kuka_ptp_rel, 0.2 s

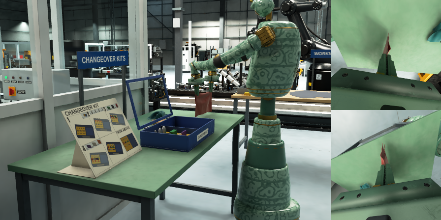R joints 57 49 -76 92 97 -84 -11, 450 -255 182, 3 17 -98, -97 24 1, 2. L joints 60 -5 -66 46 88 -97 -30, 506 -34 183, -5 -16 -99, 97 -24 -1, 2. Torso joints 519. Base. Camera -96 2391 504, 33 -93 -17, -94 -33 -1

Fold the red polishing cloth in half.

R: PTP_REL {A1 0.02, A2 0.00, A3 -0.03, A4 0.12, A5 -0.05, A6 -0.04, A7 0.16}
R: GRIP(1.9)
L: PTP_REL {A1 -0.06, A2 0.18, A3 0.00, A4 0.32, A5 0.04, A6 -0.07, A7 0.13}
L: GRIP(0.0)
SET_base({forward 2.4, left 22.6, turn_left 0.05})
